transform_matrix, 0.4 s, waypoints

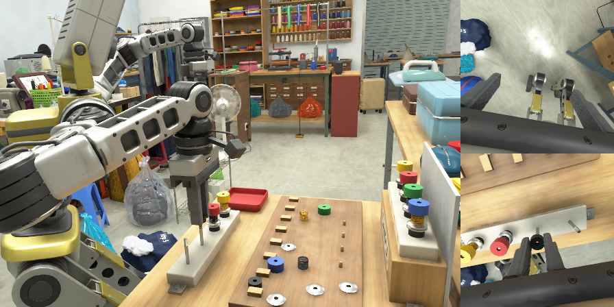R 207 -402 84, 0 0 -100, -65 -76 0, 21. L 404 199 212, 0 0 -100, 0 -100 0, 110. Base. Camera 32 -1014 377, 35 89 -27, 92 -38 -6
right matrix: 0.756 -0.654 0.001 0.207 -0.654 -0.756 0.000 -0.402 0.001 0.000 -1.000 0.084; gripper: 0.021
left matrix: 1.000 0.000 0.000 0.404 0.000 -1.000 -0.001 0.199 0.000 0.001 -1.000 0.212; gripper: 0.110
base: 0.000 0.000 0.000

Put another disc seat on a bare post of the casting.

right matrix: 0.756 -0.655 0.001 0.207 -0.655 -0.756 -0.001 -0.402 0.002 0.000 -1.000 0.070; gripper: 0.000
left matrix: 1.000 0.000 -0.001 0.404 0.000 -1.000 -0.001 0.199 -0.001 0.001 -1.000 0.213
base: 0.000 0.000 -0.001
